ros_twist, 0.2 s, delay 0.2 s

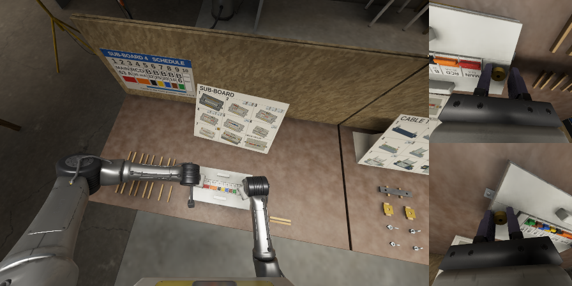R 289 -151 88, -1 0 -100, -42 91 1, 25. L 331 89 89, 0 -1 -100, 20 98 -1, 33. Base. Head 0 69. Camera 216 0 891, 36 0 -93, 0 -100 0

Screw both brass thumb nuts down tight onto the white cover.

right_twist: {linear: {x: 0.000, y: 0.000, z: 0.000}, angular: {x: 0.00, y: 0.00, z: 0.00}}
right_gripper: {position: 0.015}
left_twist: {linear: {x: -0.001, y: 0.005, z: 0.003}, angular: {x: -0.01, y: 0.00, z: 1.94}}
left_gripper: {position: 0.032}
cmd_vel: {linear: {x: 0.000, y: 0.000}, angular: {z: 0.00}}
head: {pan: 0.00, tilt: 0.00}
